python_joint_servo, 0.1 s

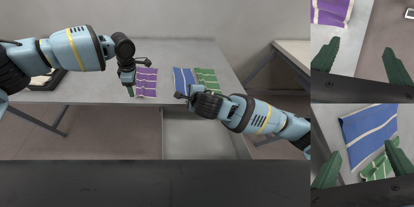R joints 82 44 -76 126 15 -84 -12, 535 -169 889, 77 0 -64, 64 0 77, 69. L joints 120 24 -100 84 95 -82 -31, 553 111 908, -2 0 -100, -100 1 2, 69. Torso joints 413. Base. Head 0 55. Camera 183 0 1308, 57 0 -82, 0 -100 0
right.servo_j([1.429, 0.765, -1.319, 2.192, 0.270, -1.468, -0.212])
right.gripper.move(0.069)
left.servo_j([2.089, 0.417, -1.752, 1.474, 1.661, -1.426, -0.540])
left.gripper.move(0.069)
torso.move(0.413)
base.move(0.000, 0.000, 0.000)
head.move(-0.001, 0.960)

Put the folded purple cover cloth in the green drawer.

right.servo_j([1.501, 0.673, -1.266, 2.050, 0.513, -1.504, -0.296])
left.servo_j([2.069, 0.368, -1.739, 1.390, 1.657, -1.413, -0.573])
head.move(0.000, 0.959)
